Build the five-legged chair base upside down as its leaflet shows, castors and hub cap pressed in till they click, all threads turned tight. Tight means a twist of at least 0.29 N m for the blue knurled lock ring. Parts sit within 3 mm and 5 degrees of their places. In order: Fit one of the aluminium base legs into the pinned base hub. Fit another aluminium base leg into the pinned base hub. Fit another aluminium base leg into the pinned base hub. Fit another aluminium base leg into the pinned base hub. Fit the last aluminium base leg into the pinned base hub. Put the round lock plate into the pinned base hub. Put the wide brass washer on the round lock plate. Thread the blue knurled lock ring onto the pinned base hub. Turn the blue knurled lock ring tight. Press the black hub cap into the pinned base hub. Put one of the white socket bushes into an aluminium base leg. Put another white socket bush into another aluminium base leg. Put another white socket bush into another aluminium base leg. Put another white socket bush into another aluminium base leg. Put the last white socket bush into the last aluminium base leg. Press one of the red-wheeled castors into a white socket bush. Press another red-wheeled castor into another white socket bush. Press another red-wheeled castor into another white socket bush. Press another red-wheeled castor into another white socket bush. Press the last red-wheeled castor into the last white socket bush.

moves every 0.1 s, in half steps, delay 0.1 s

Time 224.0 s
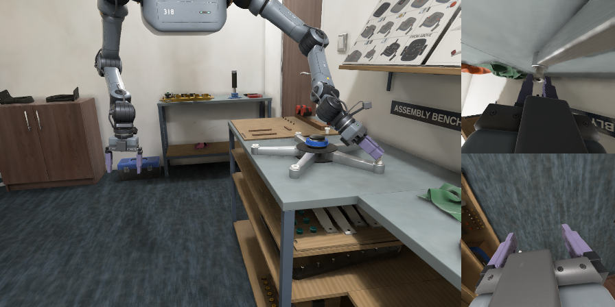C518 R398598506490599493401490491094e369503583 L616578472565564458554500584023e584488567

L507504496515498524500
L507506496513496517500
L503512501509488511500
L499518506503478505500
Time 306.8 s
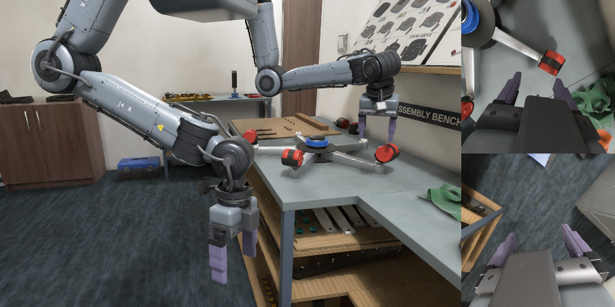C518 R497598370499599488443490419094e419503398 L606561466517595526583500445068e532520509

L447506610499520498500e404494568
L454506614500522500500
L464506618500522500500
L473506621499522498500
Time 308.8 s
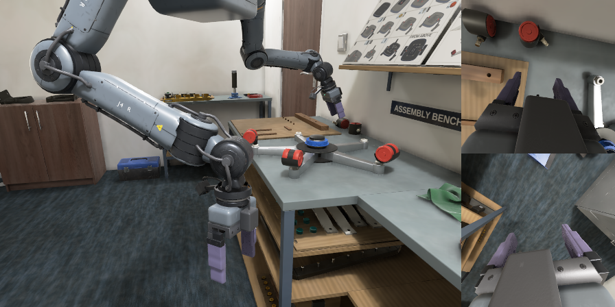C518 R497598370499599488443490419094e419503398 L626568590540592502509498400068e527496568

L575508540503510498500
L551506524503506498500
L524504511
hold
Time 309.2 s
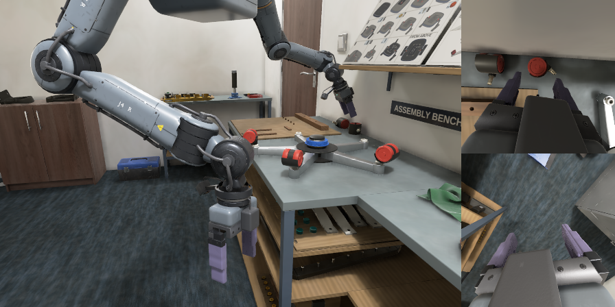C518 R497598370499599488443490419094e419503398 L643569600542591500500500400068e548488569

L500502500
hold
hold
L512522497500502500500
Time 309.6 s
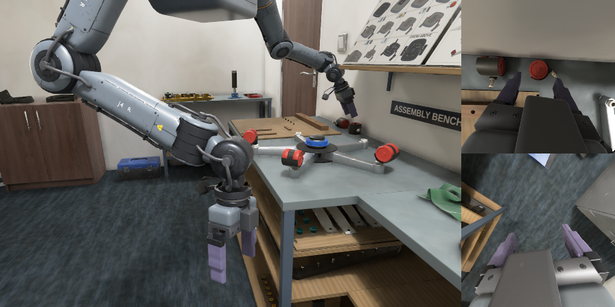C518 R497598370499599488443490419094e419503398 L644570600542591500500500400068e549488569

L522544498
L527548497
L523542502
L518532505
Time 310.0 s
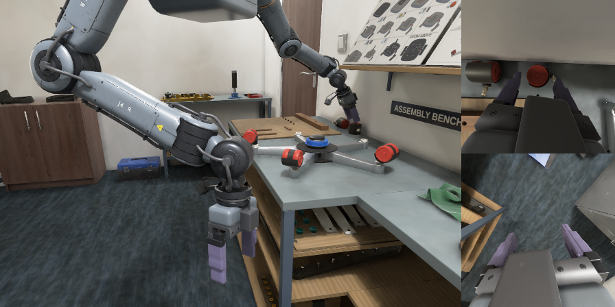C518 R497598370499599488443490419094e419503398 L648577600542591499499500400068e559487564

L511524502
L502516496e526488486
L497508495
hold
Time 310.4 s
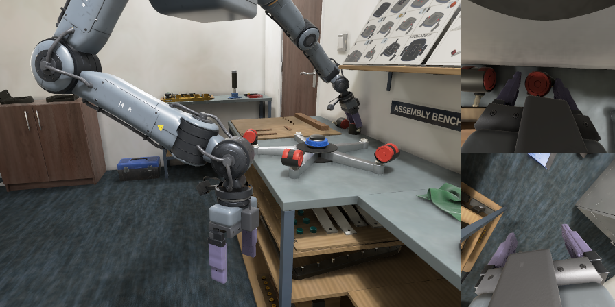C518 R497598370499599488443490419094e419503398 L651582600543590499499500400068e571481559

L501500502500498500460
L503500501500500500460
L500500500500500500460
L500500500
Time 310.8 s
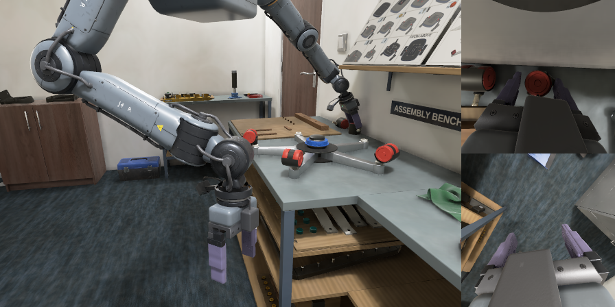C518 R497598370499599488443490419094e419503398 L651583600542591500500500400068e571481559

hold
hold
hold
L500500500500500500460
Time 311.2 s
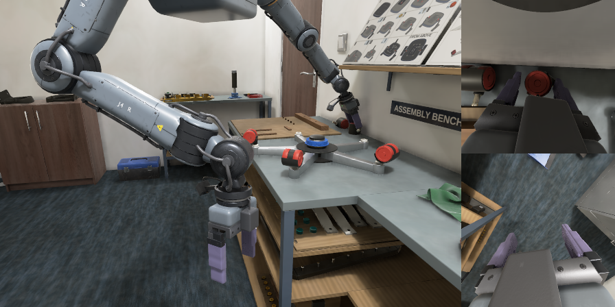C518 R497598370499599488443490419094e419503398 L651583600542591500500500400064e571481559

L500500500500500500460
L500500500500500500490
L500500500500500500490
L500500500500500500490
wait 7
L498500501
hold
hold
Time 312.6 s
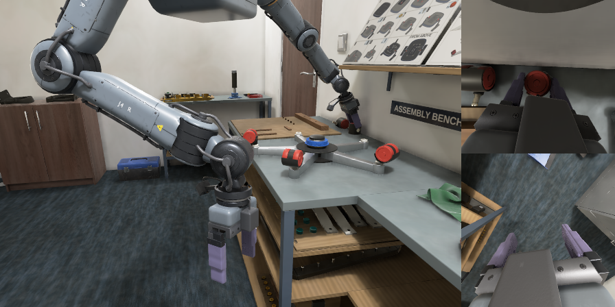C518 R497598370499599488443490419094e419503398 L651583600542591500500500400053e571481559

hold
L498480504500498500500
L494464502498496501500
L487460499498494504500
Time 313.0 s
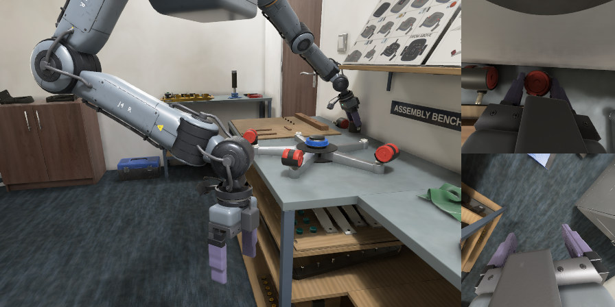C518 R497598370499599488443490419094e419503398 L650580601542591501501500400053e567483561

L477456501496482505500
L456452502495464508500
L441452504495454510500
L426460507496442512500
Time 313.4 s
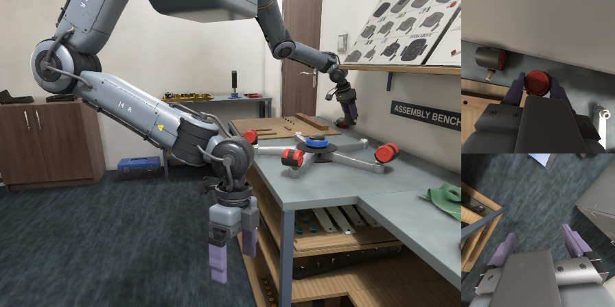C518 R497598370499599488443490419094e419503398 L642570601537593506521498402053e552488567

L405472511499422513500
L383486513501408509500
L371498513506404506500
L374512514510404501500
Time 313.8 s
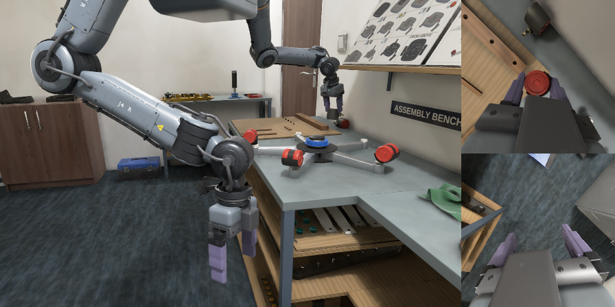C518 R497598370499599488443490419094e419503398 L619564603520595524573501432053e534496567

L380528512514408496500
L397536509516420495500
L425536505514442496500
L457526504510466496500
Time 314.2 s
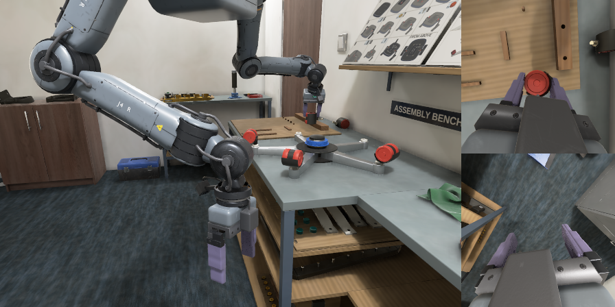C518 R497598370499599488443490419094e419503398 L594570606501591541599503490053e516506557

L485512502
L497504499
hold
hold
L500514500
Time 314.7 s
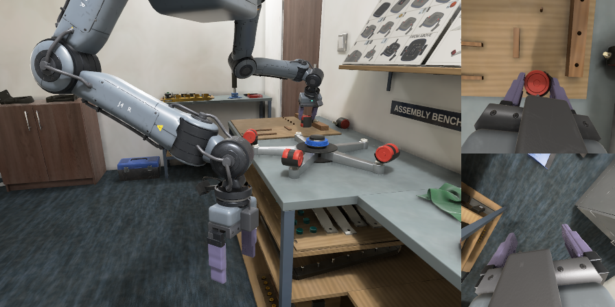C518 R497598370499599488443490419094e419503398 L591573606499590543600502500053e511505557

L500530500
L502530499
L503520501
L501514502
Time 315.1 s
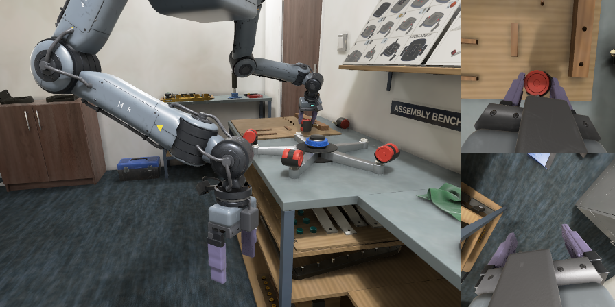C518 R497598370499599488443490419094e419503398 L591578606499590543600502500053e512504558

L500514500
hold
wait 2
L499502498500500500511
hold
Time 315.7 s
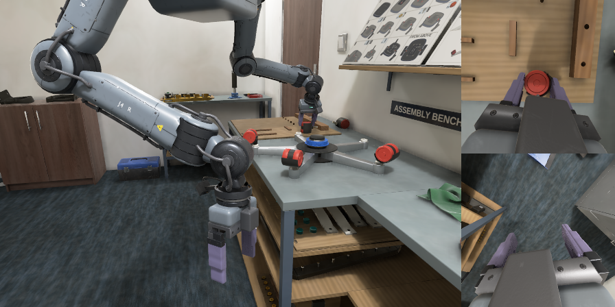C518 R497598370499599488443490419094e419503398 L591580606499590543600502500053e512504559

hold
hold
hold
L501498502
L501488494
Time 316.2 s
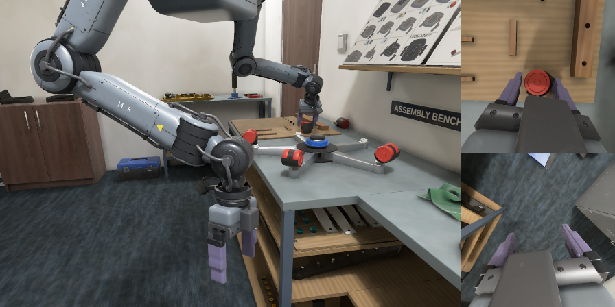C518 R497598370499599488443490419094e419503398 L591581606499590543600502500064e512504559

L502468485
L500452478494494494500
L499440479486486485500
L494448490478472476503e523548417
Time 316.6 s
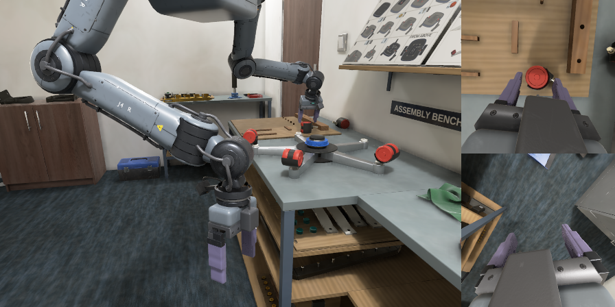C518 R497598370499599488443490419094e419503398 L591574603500591542600500501064e511507554

L488470508468460468500e558544413
L486486519459452462508e594536417
L483498518454450465500e623514441
L484502515453452471500e642488469
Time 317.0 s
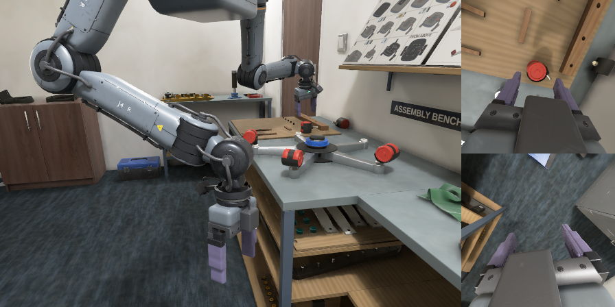C518 R497598370499599488443490419094e419503398 L589566604514597521593480531072e523517535

L486502519450450473504e641468491
L484508520440444476500e618452525
L485512514440450481500
L488512515452462488500
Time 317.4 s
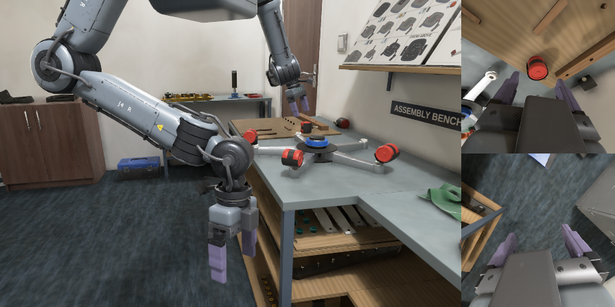C518 R497598370499599488443490419094e419503398 L585567607533594490567484572076e552510534

L491508513468476494500
L497504507487490499500
hold
hold
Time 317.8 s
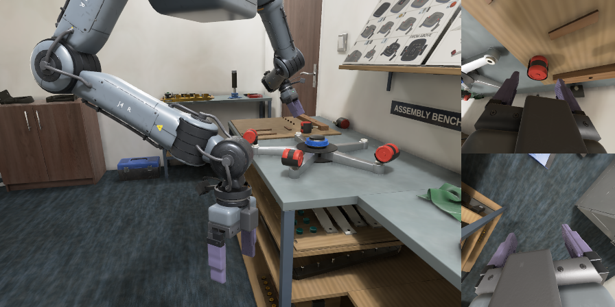C518 R497598371499599488443490419094e419503398 L584570610543587474551500586076e555506542

L498498501500500500500
hold
hold
L511520495
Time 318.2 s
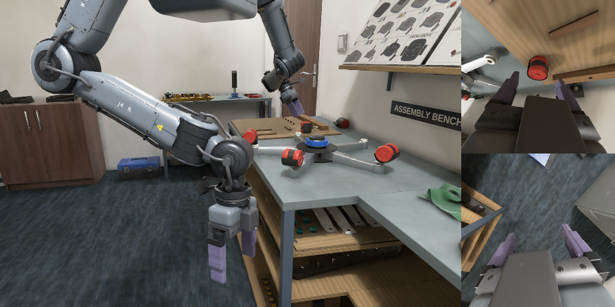C518 R497598370499599488443490419094e419503398 L584569610543587474551500586076e555506542

L521540489502498499500
L521548484
L522546486
L523542488
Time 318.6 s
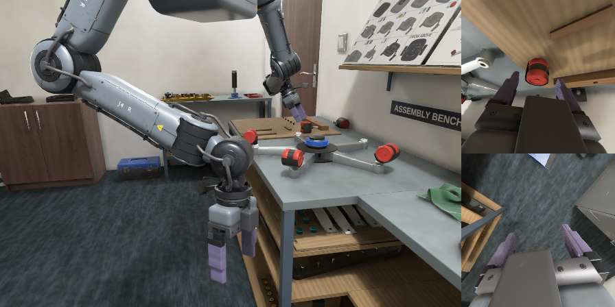C518 R497598370499599488443490419094e419503398 L587577607543587475550500586076e551508541

L521540489
L515532490
L510522494
L505512497500500500500
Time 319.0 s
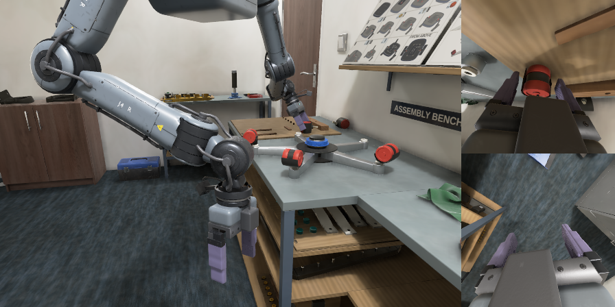C518 R497598370499599488443490419094e419503398 L592585605543587475550500586076e546510541

hold
hold
L501498502500500500460
L500500500500500500460
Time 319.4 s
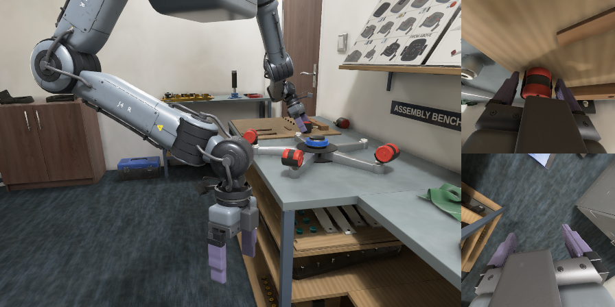C518 R497598370499599488443490419094e419503398 L592587605543587475550500586076e546510541

L500500500500500500460
hold
L500500500500500500460
L500500500500500500490
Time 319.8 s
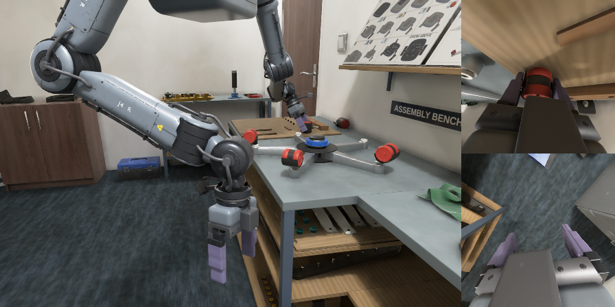C518 R497598370499599488443490419094e419503398 L592587605543587475550500586059e546510542

L500500500500500500490
L500500500500500500490
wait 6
L504472500502504499500
L514446496504514495500e528490496
L540438489510540489500
L565438483516566480500
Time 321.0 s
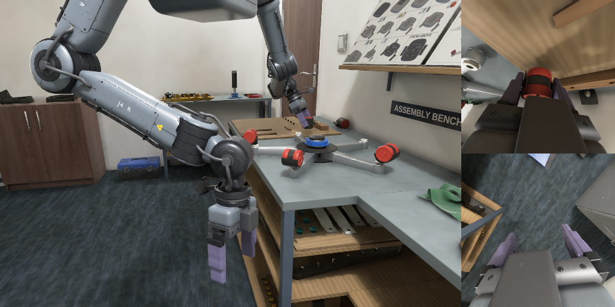C518 R497598370499599488443490419094e419503398 L595579604543586474558496581059e549509540

L575448473521580473500
L573460466523582469500
L565470456521582465500
L560476452520582464500e525474520
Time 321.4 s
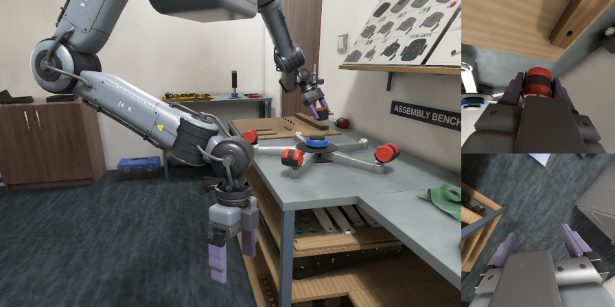C518 R497598370499599488443490419094e419503398 L611569597541583462590470532059e556502547

L556480450520580461500e522480512
L554486447520578457500e510480520
L548492441519576455500
L544494439518574453500
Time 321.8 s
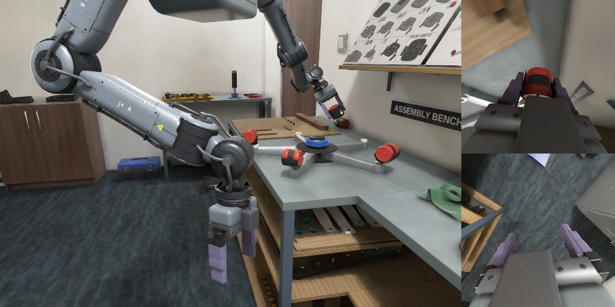C518 R497598370499599488443490419094e419503398 L623565585539577450576442470059e560497551

L543496437517574449500
L543496437517572444500
L540498437516570443500
L536498434516568443500e514486503
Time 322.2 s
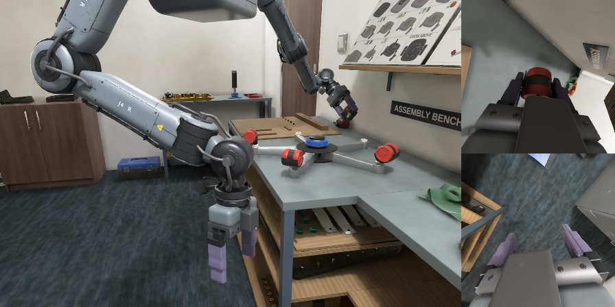C518 R497598370499599488443490419094e419503398 L633564571536570438520429432059e561493555

L533498432515566438500e517492494
L529500427516564435500e518504479
L523502424515562434500e518514465
L518504420514560432500e515516464
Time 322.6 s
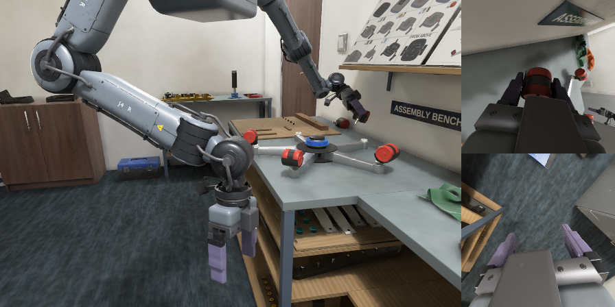C518 R497598370499599488443490419094e419503398 L640564556534561428453445431059e565491554

L511504417513556430500e510516467
L504506417512552433500e508520464
L499504432510542444500e505516471
L497504450506528458500
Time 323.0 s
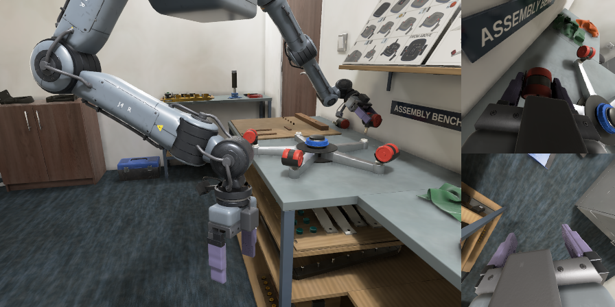C518 R497598370499599488443490419094e419503398 L642565537531552420411487457059e568495546

L498502475502514477500
hold
hold
hold
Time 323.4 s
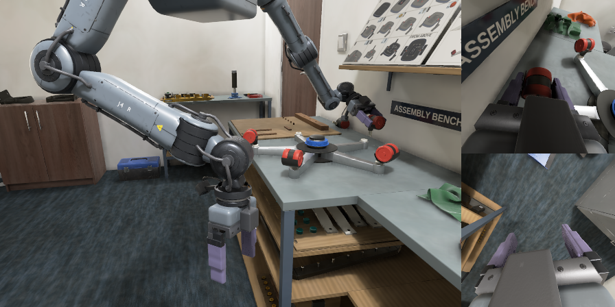C518 R497598370499599488443490419094e419503398 L642566532530549418406501466059e568497544

hold
L492502517500500504500e498500504
L485506533500498507500e495500508
L488512529e494500506
L492520514
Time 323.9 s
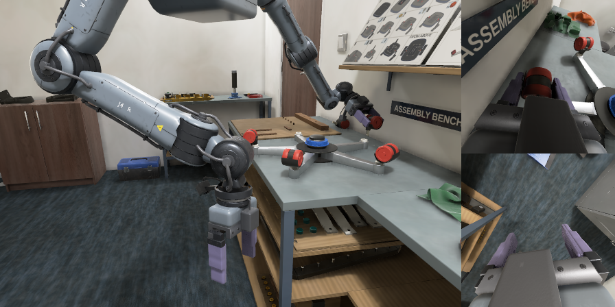C518 R497598370499599488443490419094e419503398 L640566536530549418406498465059e567497545

L498520504501500502500
L500514500
L502508499
L504506500
